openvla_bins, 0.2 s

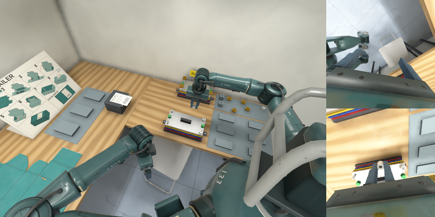R 175 -16 907, -2 64 77, 95 25 -18, 18. L -75 221 665, -2 63 78, -30 -75 60, 110. Base. Camera 1654, 2 -63 -77

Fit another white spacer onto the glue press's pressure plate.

90 126 122 128 128 128 30 128 128 128 128 128 128 255 128 128 128
